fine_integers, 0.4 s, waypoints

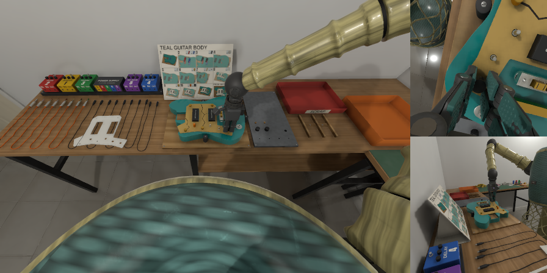R 570 -50 89, 0 0 -100, 99 13 0, 17. Base. Head 7 55. Camera 123 8 635, 57 7 -82, 12 -99 0
56986,-5040,8921,-20677,-23636,61,1746,0,0,0,1192,9601

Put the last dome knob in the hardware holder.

57655,-7594,12099,-20679,-23647,6,945,13,0,2,1187,9588
